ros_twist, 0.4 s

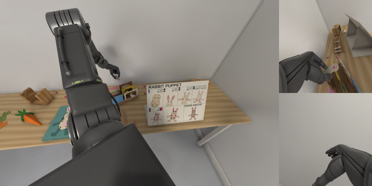R 543 -280 546, 75 63 -21, 65 -76 5, 81, tips 13 -10 103, 18 89 104, 3 90 105, -11 90 102, -24 88 86. L 282 645 232, 1 -24 -97, -100 -4 0, 4, tips 13 -29 104, 13 -52 105, 6 -37 53, -8 -36 47, -18 -35 43. Base. Head 56 46. Camera 99 66 669, 39 58 -72, 83 -56 0

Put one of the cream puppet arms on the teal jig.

right_twist: {linear: {x: -0.007, y: 0.004, z: 0.004}, angular: {x: 0.00, y: 0.00, z: 0.00}}
right_gripper: {position: 0.081}
right_thumb: {thumb_x: 0.000, thumb_y: 0.000, thumb_z: 0.000}
right_index: {index_x: 0.000, index_y: 0.000, index_z: 0.000}
right_middle: {middle_x: 0.000, middle_y: 0.000, middle_z: 0.000}
right_ring: {ring_x: 0.000, ring_y: 0.000, ring_z: 0.000}
right_little: {little_x: 0.000, little_y: 0.000, little_z: 0.000}
left_twist: {linear: {x: -0.006, y: 0.003, z: 0.000}, angular: {x: 0.00, y: 0.00, z: 0.00}}
left_gripper: {position: 0.000}
left_thumb: {thumb_x: 0.000, thumb_y: 0.000, thumb_z: 0.000}
left_index: {index_x: 0.000, index_y: 0.000, index_z: 0.000}
left_middle: {middle_x: 0.000, middle_y: 0.000, middle_z: 0.000}
left_ring: {ring_x: 0.000, ring_y: 0.000, ring_z: 0.000}
left_little: {little_x: 0.000, little_y: 0.000, little_z: 0.000}
cmd_vel: {linear: {x: -0.146, y: 0.029}, angular: {z: 0.378}}
head: {pan: 0.00, tilt: 0.00}
